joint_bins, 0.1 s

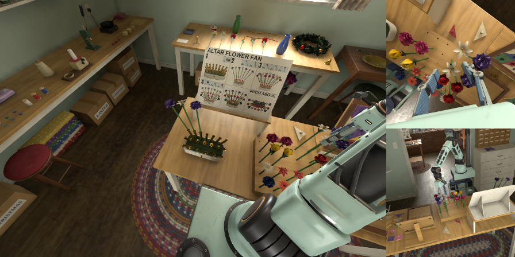R joints 31 34 -10 90 14 60 -95, 462 -297 275, 3 12 -99, 75 -66 -5, 71. Torso joints 443. Base. Camera -12 158 788, 54 18 -82, 32 -95 0

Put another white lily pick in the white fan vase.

125 129 125 129 131 126 126 130 128 128 128 128
